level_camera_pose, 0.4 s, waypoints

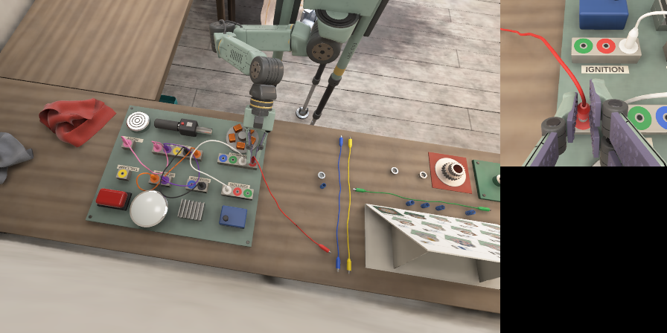R 36 692 293, -11 72 -69, -99 0 15, 11. Base. Camera 772, 4 94 35, 100 -4 0
R509673323489572431401500515011 B500500500

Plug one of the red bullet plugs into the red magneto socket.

R509677323489572431401500515005
